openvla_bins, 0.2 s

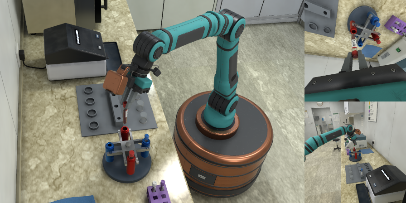R -94 6 1366, -37 84 39, 73 52 -44, 17. Camera 1225, 8 -71 -70

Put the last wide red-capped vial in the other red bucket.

128 133 131 128 128 128 3
